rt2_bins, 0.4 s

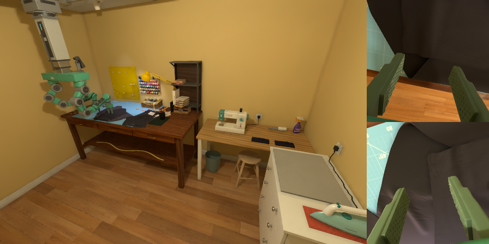R 312 -240 129, 1 0 -100, -1 100 0, 55. L 309 16 130, 0 0 -100, 1 -100 0, 63. Base. Camera -1279 -2077 958, 83 36 -42, 38 -92 -3

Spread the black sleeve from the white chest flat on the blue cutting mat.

0 128 128 129 128 128 128 100 128 128 129 128 128 128 101 128 128 128
